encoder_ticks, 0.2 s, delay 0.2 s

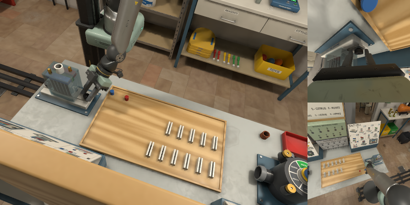R joints 42 34 -30 133 -107 21 -14, 85 -460 55, -39 -56 -73, 81 -58 0, 36. Torso joints 575. Base. Camera 421 -898 757, -6 59 -81, 95 28 13
2521,2439,1705,3566,828,2289,1888,36,575,0,0,2048

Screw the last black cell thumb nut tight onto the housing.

2522,2439,1707,3567,824,2292,1889,0,575,0,0,2048
